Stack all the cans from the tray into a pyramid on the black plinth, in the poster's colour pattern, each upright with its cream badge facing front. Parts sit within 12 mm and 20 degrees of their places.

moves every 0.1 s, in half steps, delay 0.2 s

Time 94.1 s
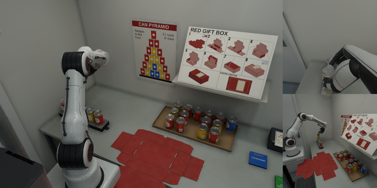C535 R386693536468586460424501565028t521534676i521601677m509564589r486561580l469559572e428602449

hold
hold
hold
hold
hold
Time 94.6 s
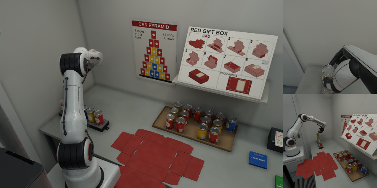C535 R375694541467586462424500565028t521534676i521601677m509564589r486561580l469559572e425604451

hold
R503498496
hold
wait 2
R504506498
R504514500
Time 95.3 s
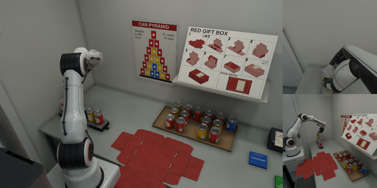C535 R375694541466586462425500566028t521534676i521601677m509564589r486561580l469559572e425604451

R504518498
R501516497
R501512497
R501508497t502523494i503476494
R501504497t501508499i501492499
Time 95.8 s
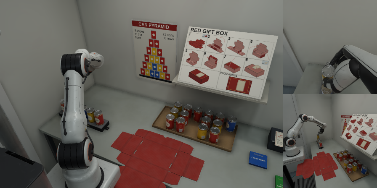C535 R376699541466586462425500566028t521534676i521601677m509564589r486561580l469559572e426606452

Rt500499500i500501500
Rt500499500i500501500
Rt500499500i500502500
Rt500498500i500502500
Rt500493500i500505500m500499502r500499502l500499502
Rt500491500i500506500m500499508r500500505l501497504
R501498497t501494500i500504500m500499508r500497508l501497507
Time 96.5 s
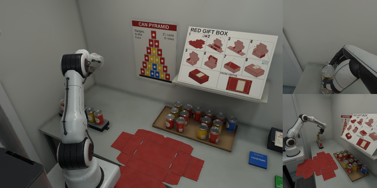C535 R376700541466586462425500566032t520531676i521604678m509564589r486561580l469559572e426606453

R501496497m500500509r500499505l501499505
R501482497m500499508l500500503
R501466497m500499507r500500503l500500502
R504456498l500500502
R511456495r500500503l501500502
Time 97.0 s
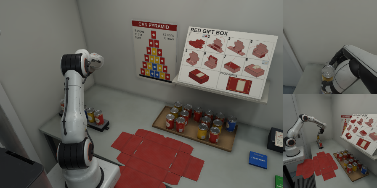C535 R375699541466586462425500566042t521523676i521609678m509563601r486559587l469556579e426606452

R534464488r500500503l501500502
R563474479l501500503
R596486468r500499502
R617492462500502500500
R628500457500506500500r500499501
